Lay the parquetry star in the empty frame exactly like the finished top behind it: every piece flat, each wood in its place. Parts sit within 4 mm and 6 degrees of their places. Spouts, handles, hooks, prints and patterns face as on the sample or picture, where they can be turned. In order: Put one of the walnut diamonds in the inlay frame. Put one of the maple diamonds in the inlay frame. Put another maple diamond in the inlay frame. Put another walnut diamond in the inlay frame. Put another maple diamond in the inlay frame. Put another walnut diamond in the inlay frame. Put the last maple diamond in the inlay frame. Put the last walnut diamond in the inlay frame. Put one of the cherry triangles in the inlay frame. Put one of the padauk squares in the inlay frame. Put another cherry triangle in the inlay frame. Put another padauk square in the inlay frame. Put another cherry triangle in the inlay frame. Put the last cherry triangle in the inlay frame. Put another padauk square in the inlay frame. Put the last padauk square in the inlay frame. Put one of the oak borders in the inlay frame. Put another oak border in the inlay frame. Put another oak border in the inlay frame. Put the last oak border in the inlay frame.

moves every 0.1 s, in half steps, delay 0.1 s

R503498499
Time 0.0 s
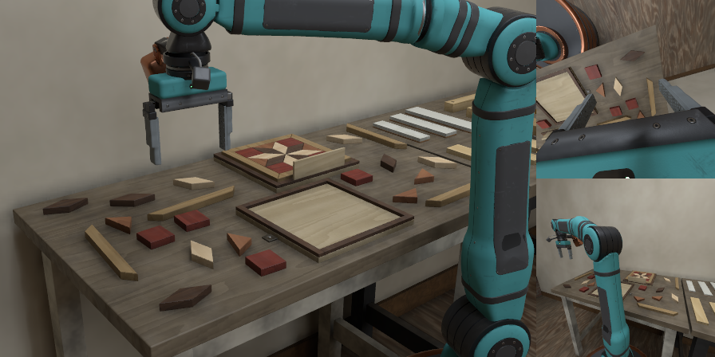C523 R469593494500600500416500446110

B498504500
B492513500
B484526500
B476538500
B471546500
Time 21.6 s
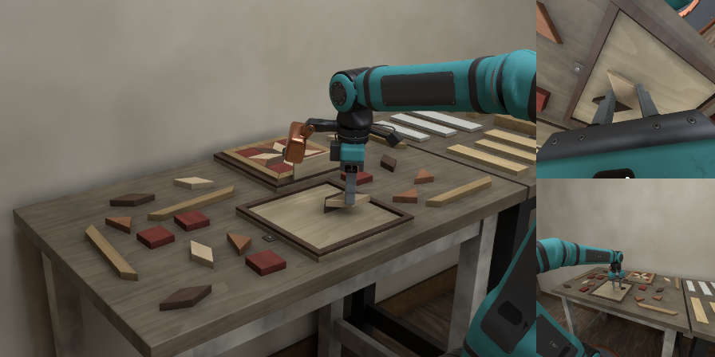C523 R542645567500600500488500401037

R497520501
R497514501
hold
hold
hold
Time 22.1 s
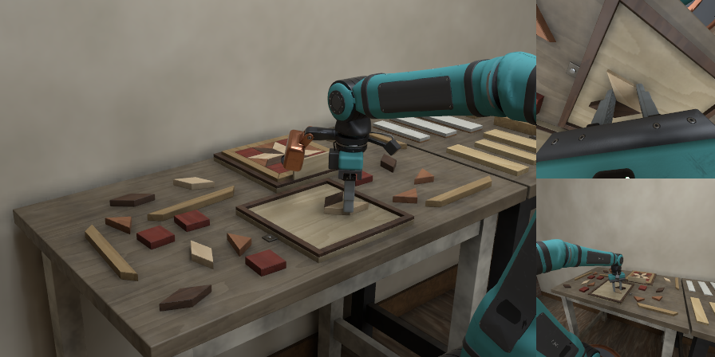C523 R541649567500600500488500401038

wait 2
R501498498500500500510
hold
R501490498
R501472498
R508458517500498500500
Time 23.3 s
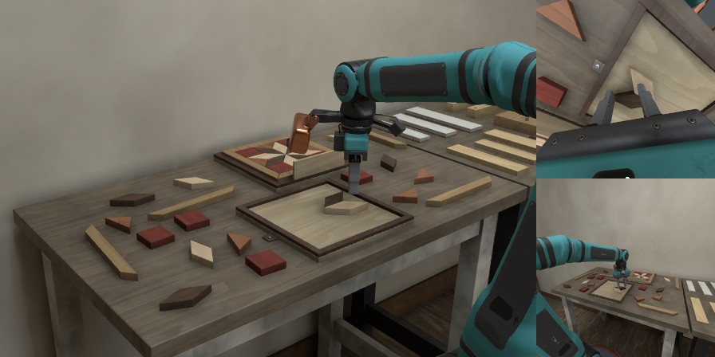C523 R544642575500600500490500401041

R543496648501488498500
R541498649503488499500
R535498650503488499500
R530498651503490499500
R523498654501490498500
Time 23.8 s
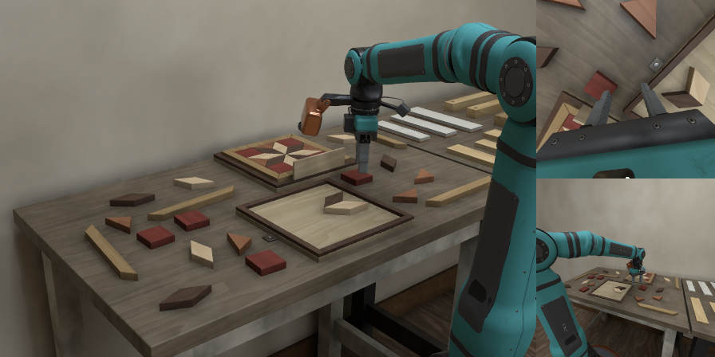C523 R553641606499600500498500400052

R519500654501490498500
R513500655501488498500
R509500655502488501500
R503498653502488501500
R498498653502488501500
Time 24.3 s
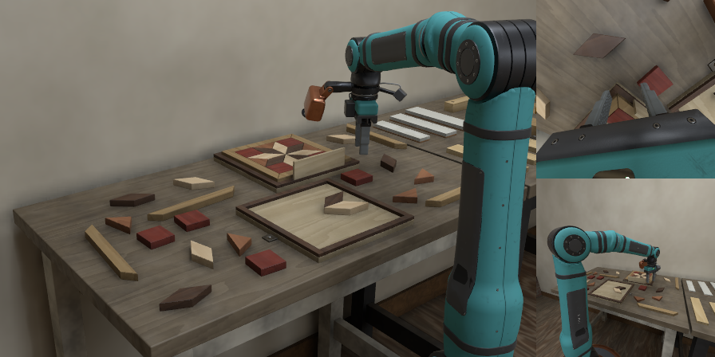C523 R556641633500600500505500400052

R494498652501488498500
R486498652501490498500
R482502652501490498500
R479508650503490499500
R477518634502490501500
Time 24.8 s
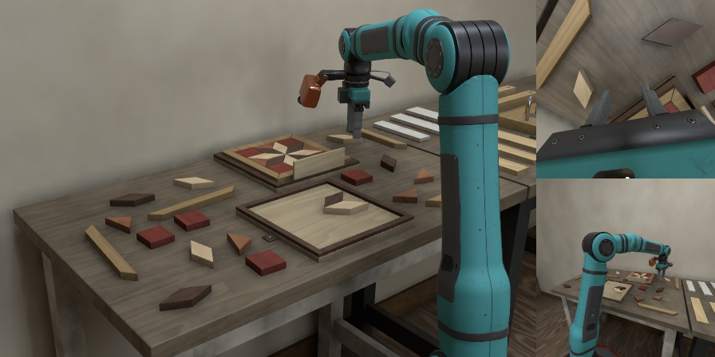C523 R555641666500600500513500401052

R478528609502490501500
R483530575500492500500
R490520541
hold
R498500503503498499500
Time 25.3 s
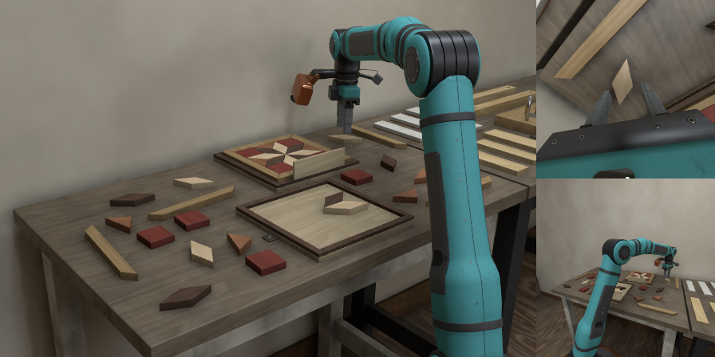C523 R551646687500600499519499402052

hold
hold
hold
R499510497
R499524497
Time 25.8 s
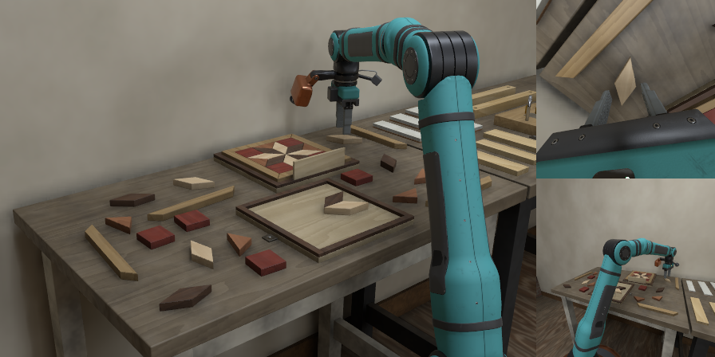C523 R551646687500600500520500402052

R499530497
R499528497
R499518497
R499510497
hold
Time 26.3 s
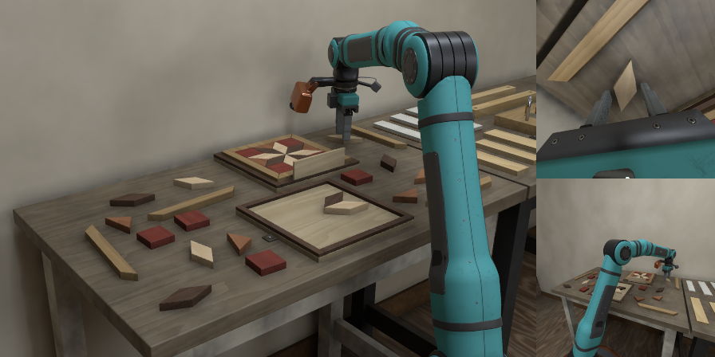C523 R551651687500600500520500402052

hold
R499498497500500500460
R499498497500500500460
R499498497500500500460
R499498497500500500490
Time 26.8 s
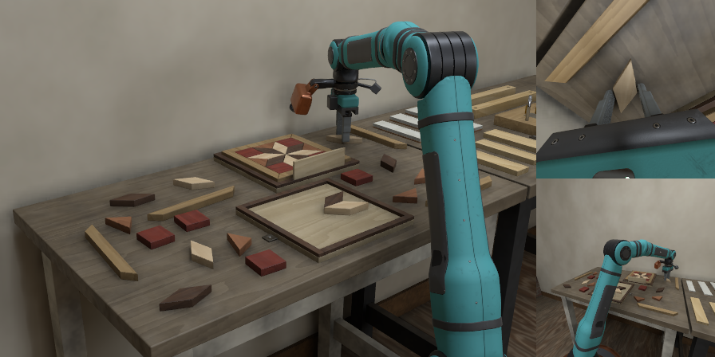C523 R551652687500600500520500402038

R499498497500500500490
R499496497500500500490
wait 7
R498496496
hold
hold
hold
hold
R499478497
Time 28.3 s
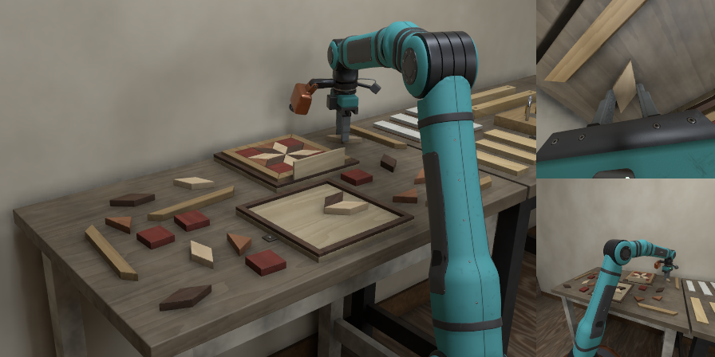C523 R550652687500600500520500402037

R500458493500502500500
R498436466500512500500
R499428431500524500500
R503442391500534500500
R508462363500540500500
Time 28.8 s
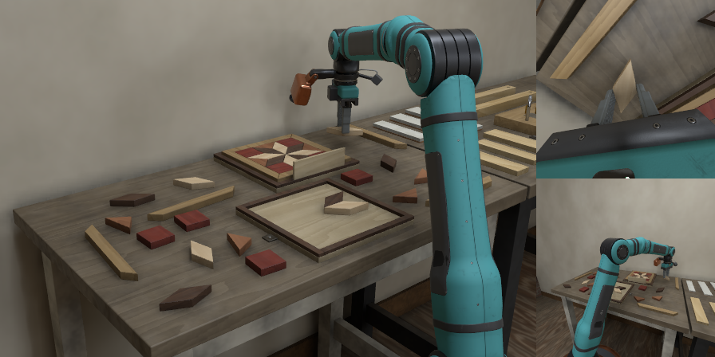C523 R550644682500600500513500401038

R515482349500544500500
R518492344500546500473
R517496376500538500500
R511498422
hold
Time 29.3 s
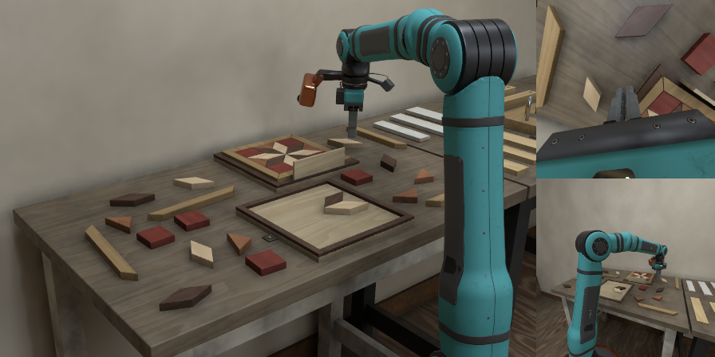C523 R553640655500600501485501401000

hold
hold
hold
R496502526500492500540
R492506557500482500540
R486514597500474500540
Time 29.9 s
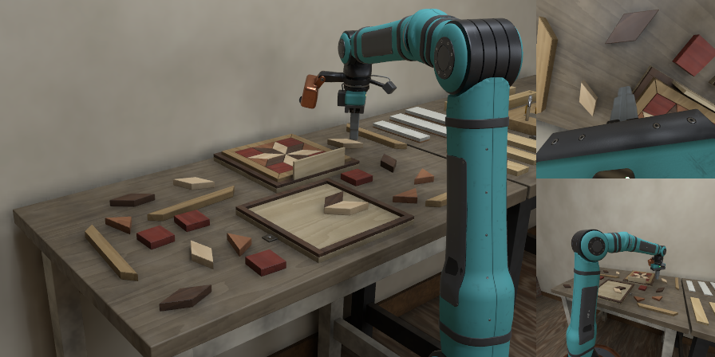C523 R554641653500600500482500402000

R482520621500470500534
R483524620500470500500
R485526602500472500500
R492518566502480501500
R496508533502488501500
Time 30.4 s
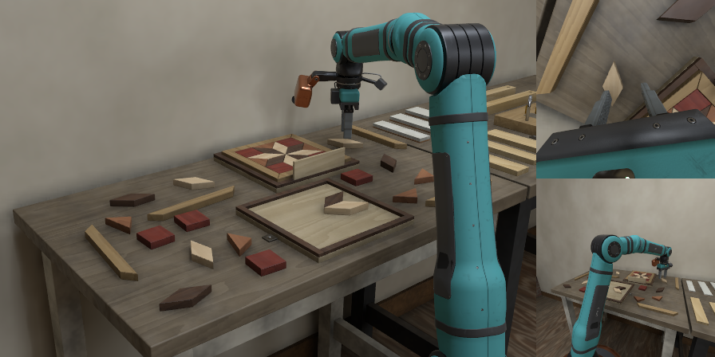C523 R551644672500600500499500400052

hold
hold
hold
hold
R498512499
R498526499
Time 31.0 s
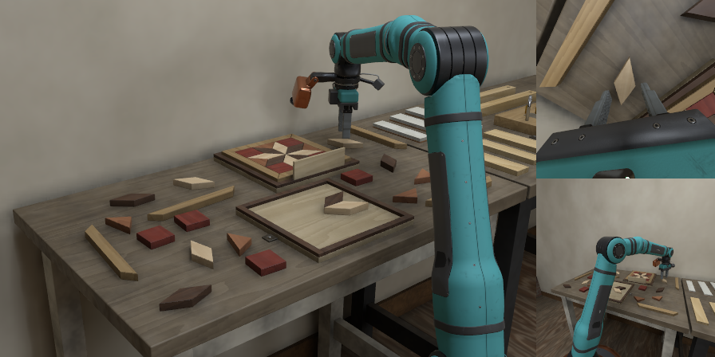C523 R550646678500600500506500400052

R498532499
R499528497
R499518497
R499510497
hold
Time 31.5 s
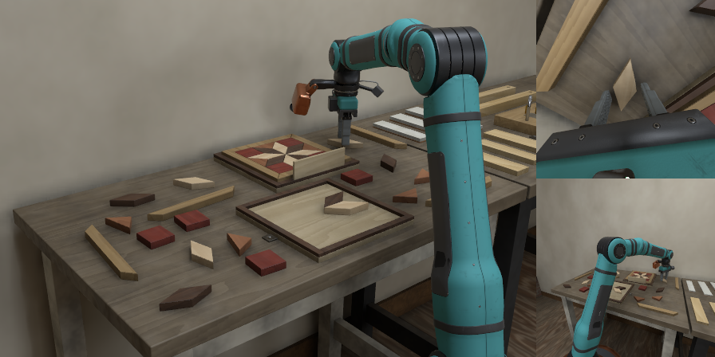C523 R550651678500600500506500400052

hold
R499498497500500500460
R499498497500500500460
R499498497500500500462
hold
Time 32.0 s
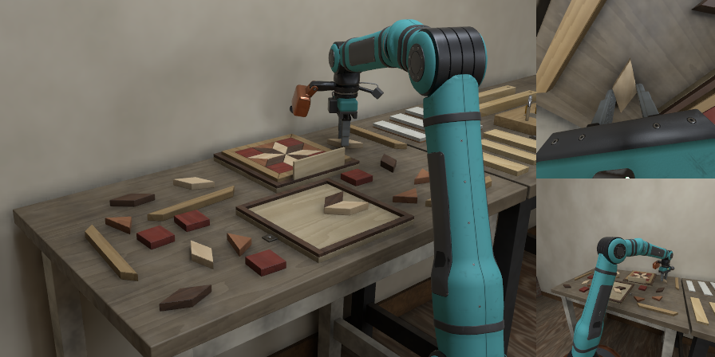C523 R550652678500600500506500400037

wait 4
R499478497
R502458494
R512440470501508498500
R524434440501518498500
R534444405500528500500
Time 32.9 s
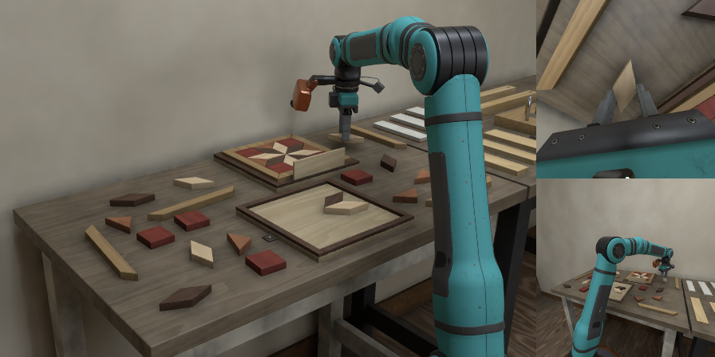C523 R551647677500600500504500400037

R538462380500534500500
R537480367500536500500
R532490359500536500500
R523494356500536500500
R515496353500538500500
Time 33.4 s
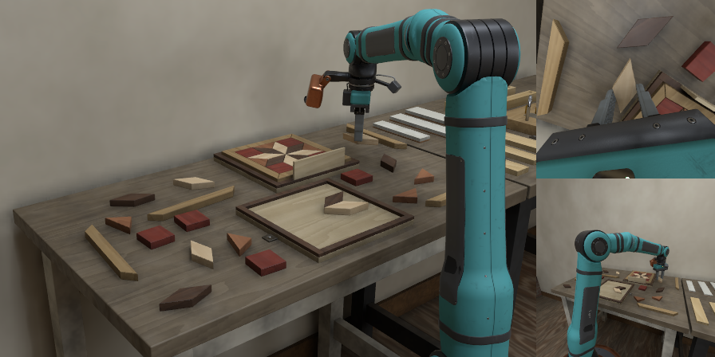C523 R557641656500600500485500401037

R503498353498538499500
R494498352498538499500
R480498355500536500500
R470498356500536500500
R458498360500536500500
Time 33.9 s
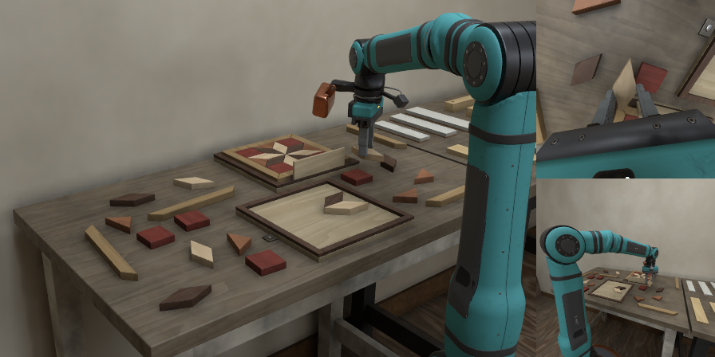C523 R558641628500600500460500408037

R446498364499538502500
R436498369499538502500
R427498373499538502500
R418498379499538502500
R409498386499536502500
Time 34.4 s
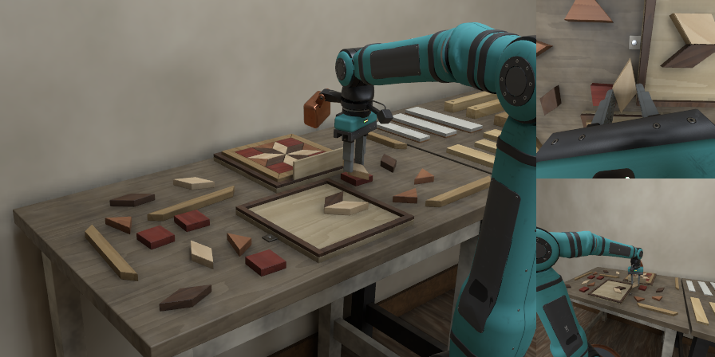C523 R546641600500600500437501423037

R402500393499534502500
R398502400500530500500
R407508415500522500500
R424512433
R451510457499506502500
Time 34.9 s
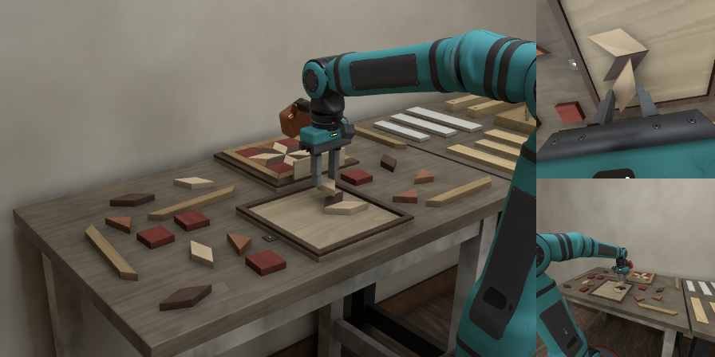C523 R530642582501600501423501436037

R473504478
R489500491
hold
hold
hold
hold
